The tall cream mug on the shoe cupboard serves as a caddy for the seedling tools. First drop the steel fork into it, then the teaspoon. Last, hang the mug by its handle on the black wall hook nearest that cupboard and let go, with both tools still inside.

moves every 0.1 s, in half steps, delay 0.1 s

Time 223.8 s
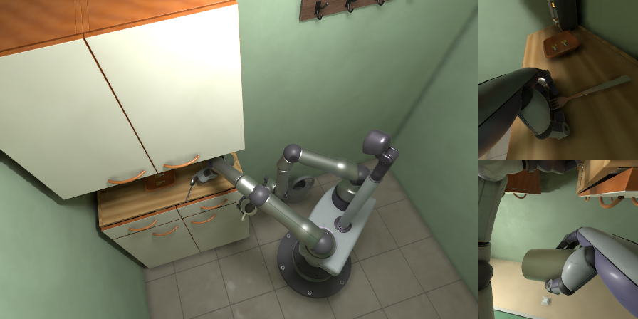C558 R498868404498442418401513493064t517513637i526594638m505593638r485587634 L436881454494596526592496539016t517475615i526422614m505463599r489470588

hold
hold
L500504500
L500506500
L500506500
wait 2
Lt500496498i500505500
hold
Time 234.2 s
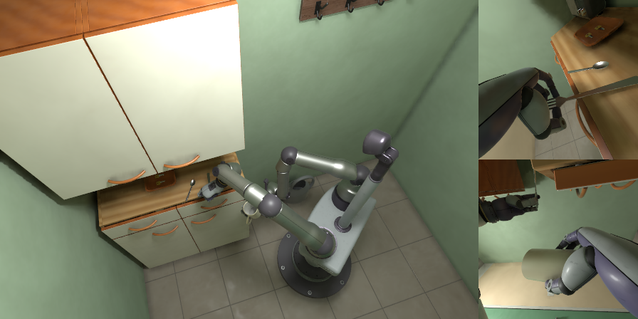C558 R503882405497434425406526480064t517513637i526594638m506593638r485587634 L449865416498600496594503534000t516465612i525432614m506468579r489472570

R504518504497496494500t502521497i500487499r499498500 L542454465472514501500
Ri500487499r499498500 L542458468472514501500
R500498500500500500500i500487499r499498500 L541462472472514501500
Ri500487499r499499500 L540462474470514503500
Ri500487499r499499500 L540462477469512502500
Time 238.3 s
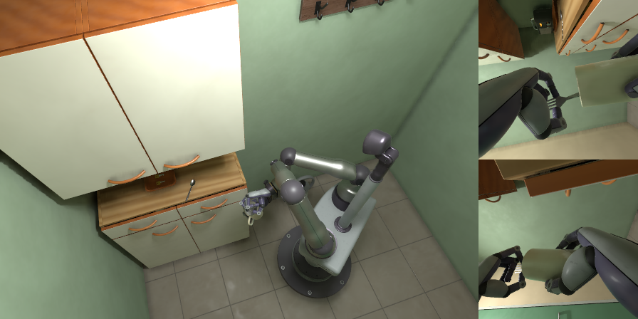C558 R504886406497431427408530476064t517513637i526594638m505593638r485587634 L497859390471549418596513474000t516466613i525432614m505468579r489472570

Ri500487499r499498500 Lt500501500i500499500
Ri500487500r499499500 Lt500502500i500499500
Ri500487500r499499500 Lt500502500i500499500
Ri500487499r499499500 Lt500503500i500498500
Ri500487499r499498500 Lt500506501i501495499m500500503r500500503
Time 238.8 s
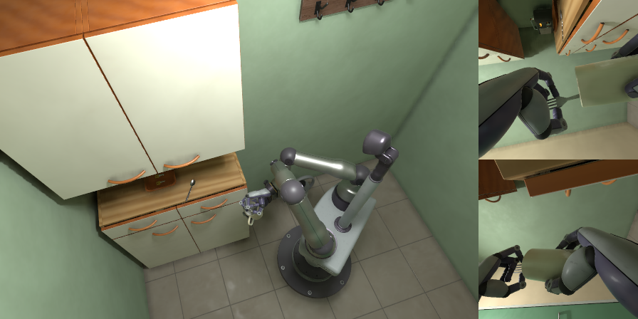C558 R504886406497431427408530476064t517513637i526594638m506593638r485587634 L497859390471549418596513474002t517468613i525430615m506468579r489472570

Ri500487499r499498499 Lt500508502i501492499m500498510r500499510
Ri500487499r499498500 Lt501505502m500497512r500499512
Ri500487499r499499500 Li500497500m500497510r500498510
Ri500487499r499498500 Lm500497509r500498508
Ri500487499r499498500 Lm500498508r500498506
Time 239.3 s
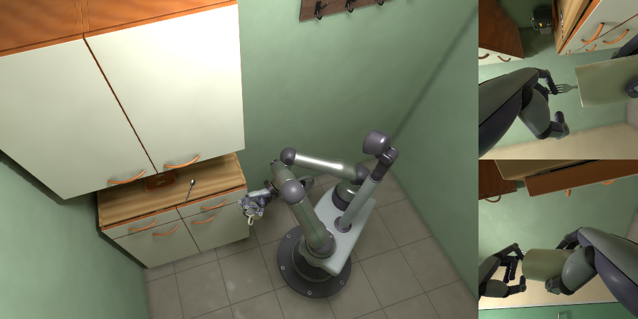C558 R504886406497431427408530476064t517513637i526594638m505593638r485587634 L497859390471549418596513474015t517475615i526422614m505466590r489471582

Ri500487499r499498500
Ri500487499r499498500
Ri500487500r499499500
R500500500i500487500r499499500 L501496501t500498498i500503500
R501506501499494501500i500487500r499499500 L509480511499500501500t500496498i500505500
R504514504499488501500t502521497i500487499r499498500 L515464525497500503500t500496498
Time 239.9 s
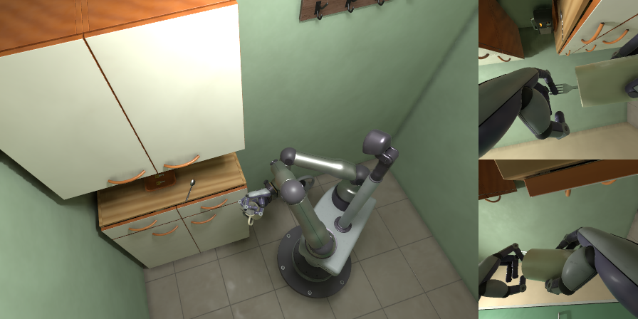C558 R504886406497431427408530476064t517513637i526594638m505593638r485587634 L497859390471549418596513474015t517475615i526423614m505464598r489469588

R508520510499480501500i500487499r499498499 L505458548503500500500t500495499i500504500
R511526512497476500500i500487499r499498499 L485464564510500495500t500497499i500502499m500500499r500500499
R513528512499474501500i500487499r499499500 L458494564515498492500t500499500i500502500m500500501r500500501
R516528512499474501500i500487499r499498500 L436526558519498491500i500502499m500499500r500501500
R513524512500478500500i500487499r499498500 L421542552524500489500t500495499i499506498m500501496r500501496
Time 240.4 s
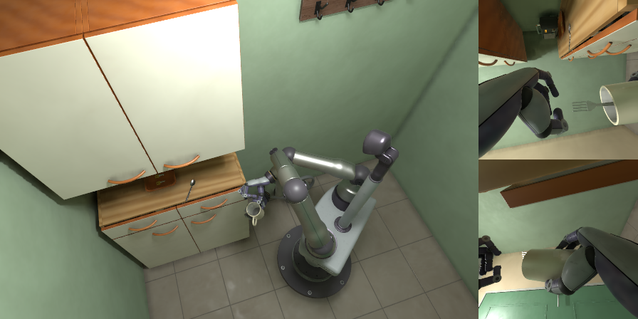C558 R507892408511430430414528458064t517513637i526594638m506593638r485587633 L495851403473554421596512475006t517469612i525429613m505464598r489469587

R510516509501484501500i500487499r499498500 L416544542526500489500t500499500i500501500m500499500r500499500
R504508504i500487499r499498500 L411546530526498489500i500498501m500500501r500499501
R501502501500498500500i500487499r499498500 L406548520526498489500
Ri501487499r499499500 L403544509526498489500i500498501
Ri501487500r499499500 L401538502529500489500
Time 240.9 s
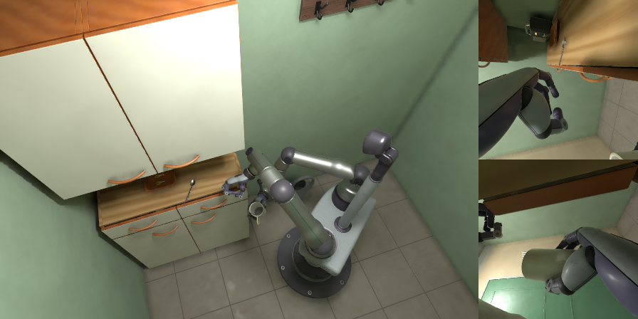C558 R510896410520430431419528448064t517513637i526594638m506593638r485587634 L472864414482573434598506480005t517468613i525429614m506464598r489469588

Ri501487500r499499500 L397532498532500488500
R500498500i501487500r499498500 L395524497533498490500
Ri501487499r499498500 L395510500536498490500
Ri501487499r499498500 L398496502538498491500
Ri501487499r499499500 L401492508536498492500
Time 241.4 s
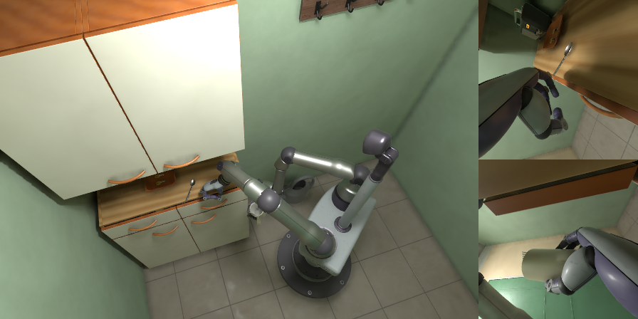C558 R510896411520430431419528448064t517513637i526594638m506593638r485587634 L445872415493590457599500483006t517468613i525429614m506464598r489469588

Ri501487499r499499500 L403494512538500494500
Ri501487499r499499500 L406498515539500495500
Ri501487499r499498500 L409502515537500495500
Ri501487500r499498500 L427504512531500498500
Ri501487500r499498500 L448504507524500500500
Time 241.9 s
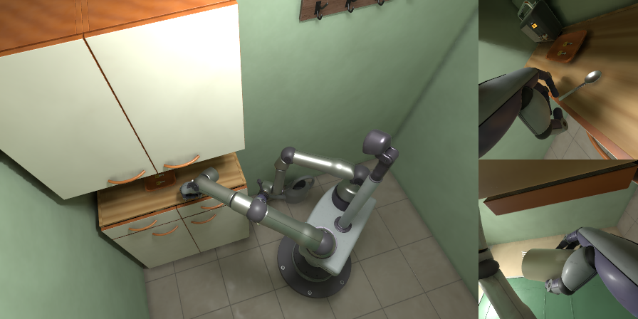C558 R510896411520430431419528448064t517513637i526594638m506593638r485587634 L420871420500599489599498485006t517468613i525429614m506464598r489469588

Ri501487500r499499500 L472502504
Ri501487499r499499500 L490504502506500500500
Rt503521497i501487499r499499500
Ri501487499r499498500
Ri501487499r499498500 L500502500
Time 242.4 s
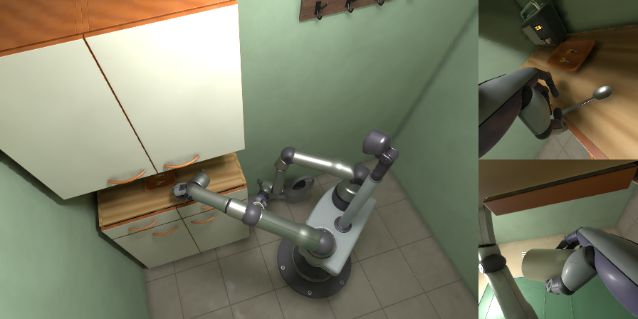C558 R510896411520430431419528448064t517513637i526594638m505593638r485587634 L413871422500600500599500485006t517468613i525429614m505464598r489469588

Rt502521497i501487499r499499500 L501514501500502500500
Ri501487499r499500500 L504526504500504500500
Ri501487499r499500500 L505532507500504500500
Ri501487500r499499500 L503534506
Ri501487500r499498499 L501532501500502500500
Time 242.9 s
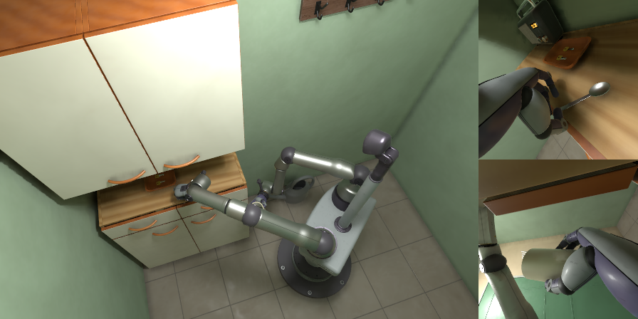C558 R510896411520430431419528448064t517513637i526594638m505593638r485588634 L414876422500600500598500483006t517468613i525429614m505464598r489469588

Ri501487500r499498499 L500526500
Ri501487499r499499500 L500518500
Ri501487499r499499500 L500514500
Rt501521497i501487499r499498500 L500506500
Ri501487499r499498500
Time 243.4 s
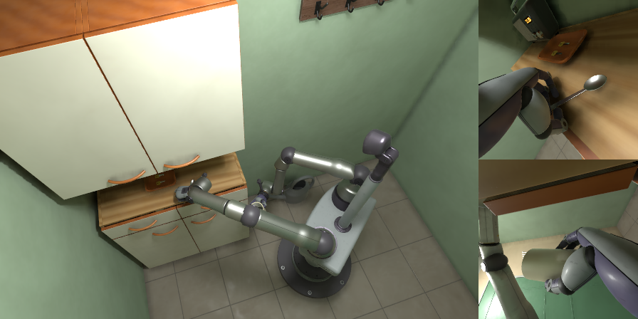C558 R510896411520430431419528448064t517513637i526594638m505593638r485587634 L414882423500600500598500482005t517468613i525429614m505464598r489469588

Ri501487499r499498500
Ri501487499r499499500 Li500500501
Ri501487499r499499500 Lt500498500i500502501
Ri501487500r499499500 Lt500495500i500504501
Ri501487500r499498500
Ri501487500r499498500 Li500504501
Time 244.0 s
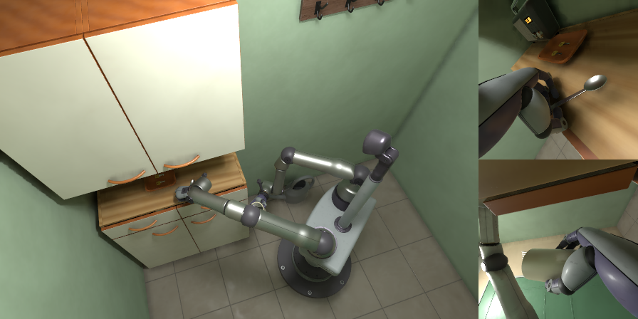C558 R510896411520430431419528448064t517513637i526594638m506593638r485587634 L414882423500600500598500482001t517466612i525432613m505464598r489469588

Ri501487499r499498500 Li500504501
Ri501487499r499499500 Lt500499501i500504501
Ri501487499r499499500 Lt500498501i500504501
Ri501487499r499499500 Lt500497500i500504500
Ri501487499r499498500 Lt500496500i500504500
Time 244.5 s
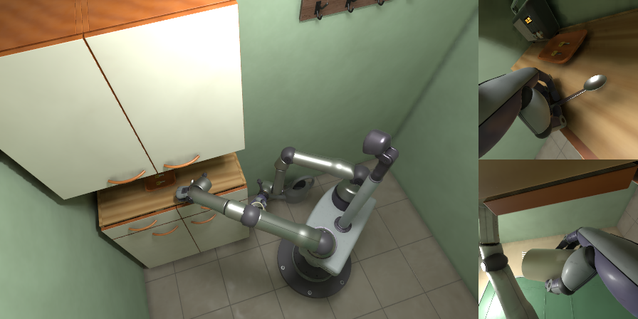C558 R510896411520430431419528448064t517513637i526594638m506593638r485587634 L414882423500600500598500482000t517462613i524438614m505464598r489469588

Ri501487499r499498500 Lt500496500i500504501
Ri501487499r499498500 Lt500501500i500500501
Ri501487499r499499500 Lt501499499i500501499m500501498r500501498
Ri501487500r499499500 Lt501498498i500501498m500502495r500502495
Ri501487500r499499500 Lt501496499i500502499m500502495
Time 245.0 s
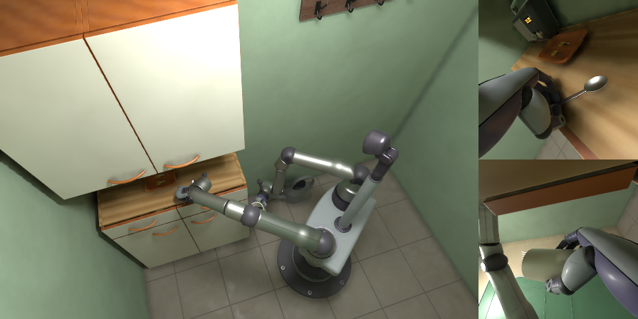C558 R510896411520430431419528448064t517513637i526594638m505593638r485587634 L414882423500600500598500482000t517461613i524441613m506464597r489470587

Ri501487500r499499500 Lt500497499i500503499m500502495r500501495
Ri501487499r499498500 Lm500502495r500501495
Ri501487499r499498500 L500506500m500502495r500501495
Ri501487499r499498500 Lt500498498m500502495r500501495
Rt502521497i501487499r499499500 L501502496500496500500m500501495r500501495
